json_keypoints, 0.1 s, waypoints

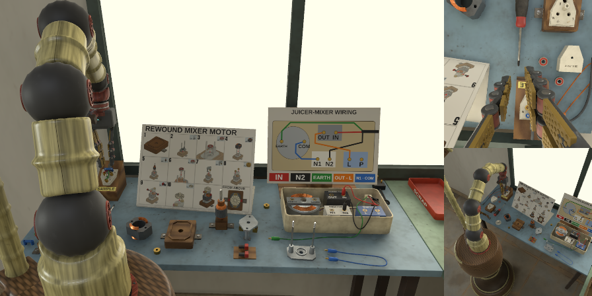R 415 486 191, -9 -10 -99, -66 75 -1, 21. Base. Camera -227 -553 792, 70 57 -44, 63 -78 -2
{"arm": {"points": [425.8, 497.2, 309.6, 427.9, 470.3, 190.9, 401.2, 500.9, 190.5]}, "base": [0.0, 0.0, 0.000]}

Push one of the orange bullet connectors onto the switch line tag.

{"arm": {"points": [434.3, 602.8, 290.4, 436.6, 580.2, 170.8, 417.2, 615.9, 170.6]}, "base": [-0.3, 1.0, 0.000]}
